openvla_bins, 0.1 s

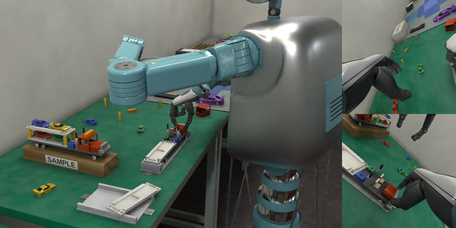R 38 36 1402, -3 94 33, -94 -14 32, 15, tips 15 26 124, 15 67 125, 6 45 63. L -142 -56 1320, 0 93 36, 34 34 -88, 63, tips 15 -8 125, 24 -86 125, 6 -86 125. Base. Camera 589, 1 -93 -36

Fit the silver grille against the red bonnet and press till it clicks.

128 130 129 128 128 128 0 128 128 128 128 128 128 128 128 128 128 128 128 128 128 128 168 128 128 128 128 128 128 128 128 128 128 128 128
